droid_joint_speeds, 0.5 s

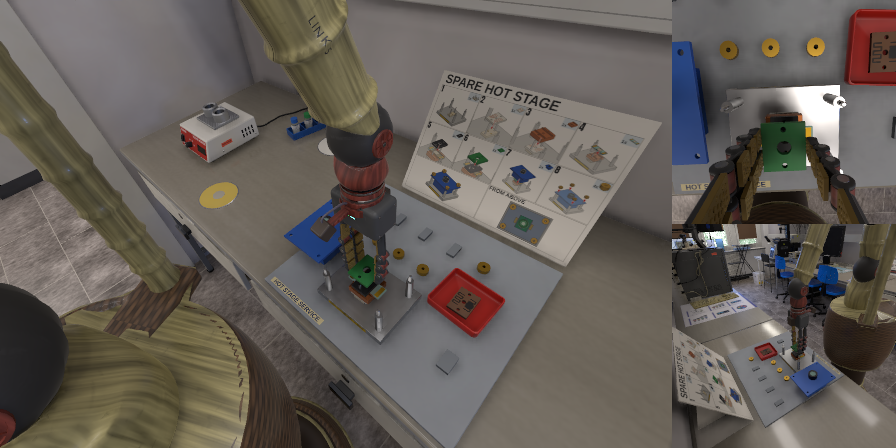R joints -58 3 43 110 0 24 -2, 249 346 115, 0 0 -100, 87 -50 0, 47. Torso joints 256. Base. Camera 335 0 615, -25 64 -73, 96 25 -10

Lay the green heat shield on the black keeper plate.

[0.00, 0.02, 0.03, 0.00, 0.00, -0.05, 0.00, 0.68, 0.000, 0.000, 0.000, 0.000]
